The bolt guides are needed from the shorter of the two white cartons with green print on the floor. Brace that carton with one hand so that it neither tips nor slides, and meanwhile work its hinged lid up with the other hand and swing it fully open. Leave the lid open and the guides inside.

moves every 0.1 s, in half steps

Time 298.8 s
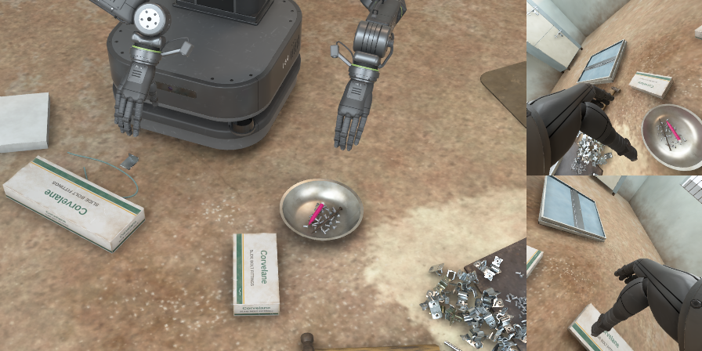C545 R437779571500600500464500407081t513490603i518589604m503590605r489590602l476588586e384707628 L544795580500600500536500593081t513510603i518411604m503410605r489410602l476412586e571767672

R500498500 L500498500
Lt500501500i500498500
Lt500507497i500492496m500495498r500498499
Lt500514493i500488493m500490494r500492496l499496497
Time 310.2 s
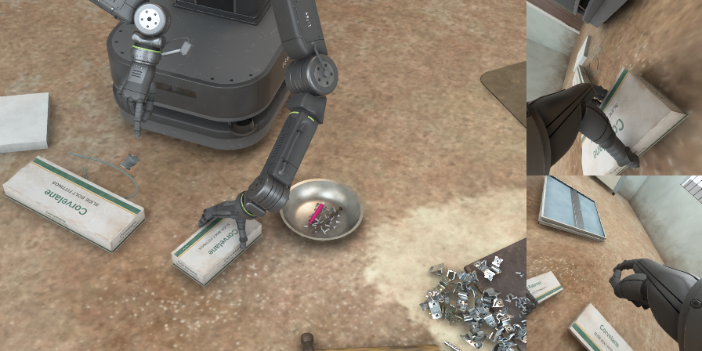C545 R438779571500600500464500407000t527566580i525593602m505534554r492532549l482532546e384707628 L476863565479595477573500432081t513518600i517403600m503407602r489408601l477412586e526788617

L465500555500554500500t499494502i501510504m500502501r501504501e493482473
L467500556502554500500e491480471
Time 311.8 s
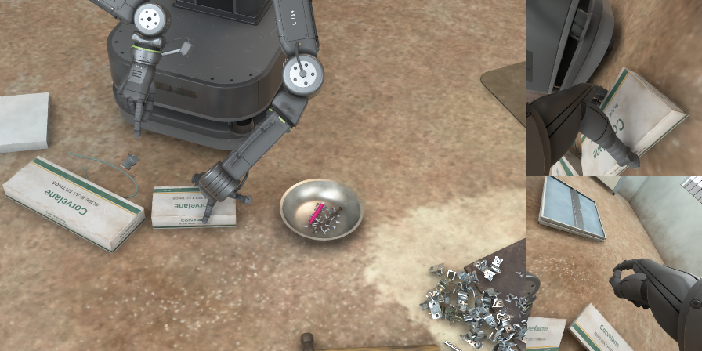C545 R438779571500600500464500407000t527566580i525593602m505534554r492532549l482532546e384707628 L464863588469595499502500400081t513518600i517403600m503407603r490408601l477412586e521778605

hold
L498502502t497496501i501506502r500502501
L498504502t500499500i500501501m500501500r500501500
L498502502t500501500i500499500m500499500r500499500l500499499e497498494
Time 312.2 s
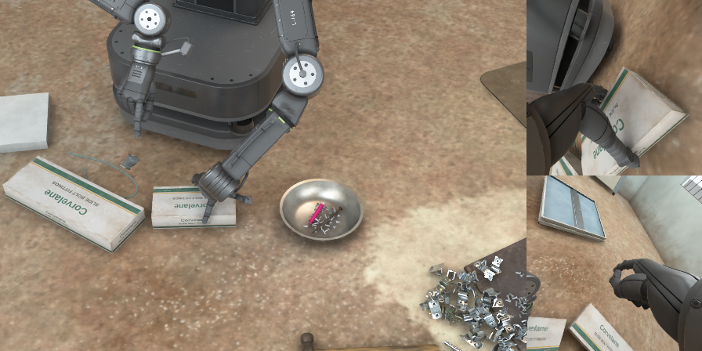C545 R438779571500600500464500407000t527566580i525593602m505534554r492532549l482532546e384707628 L464863588469595500502500400081t513518599i517403600m503407603r489408601l477412586e521779605

L500498502t500501499i500499499m500498499r500498499l500498499
L507486503500500500500t498501499i500500499m500497498r500498498l500497498
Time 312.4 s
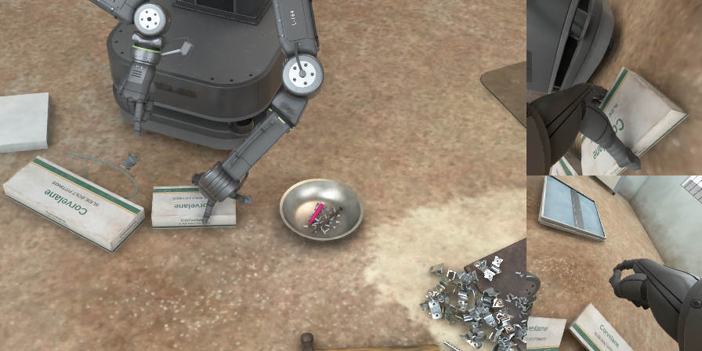C545 R438779571500600500464500407000t527566580i525593602m505534554r492532549l482532546e384707628 L464863588469595499502500400081t513520599i517401599m503406603r489407601l477411585e521778604

L514472502502496500500t499502499i500499499m500497498r500497498l500497498e527480491
L527456502504486501500t502506496i500494496m500493496r500491494l500494495e549468492
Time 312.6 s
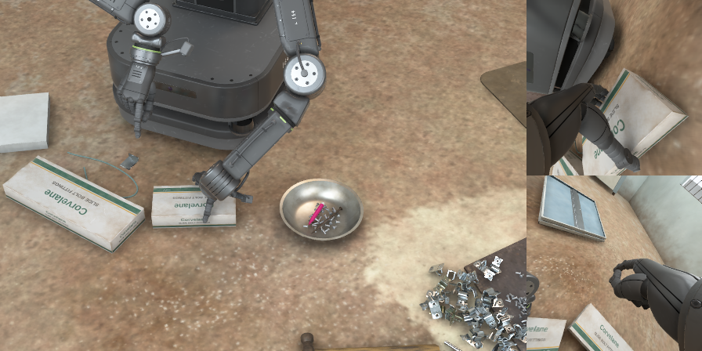C545 R438779571500600500464500407000t527566580i525593602m505534554r492532549l482532546e384707628 L465861589469595500502500400081t512521598i517401598m503404601r489406599l477410584e523777604

R498500502 L539448502511470502500t499509492i501490492m500489492r500487491l498487488e569464498
R497506507501502494500 L549452502519446505500t499509491i501490492m500489492e586472516
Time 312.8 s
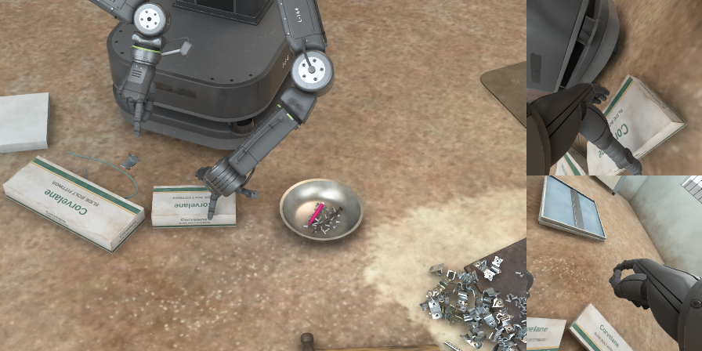C545 R438779571500600500464500407000t527566580i525593602m505534554r492532549l482532546e384707628 L468857589469595499508502400081t514526595i517396595m503399598r489398595l477406581e528774603

R496516513502504488500 L557462502528426507500t499502498i501500500m500497498r500497498l499496496e593480533
R492532522504506477500 L561472502534412510500t501502498i500498498m500495497r500495496l498494493e595486547
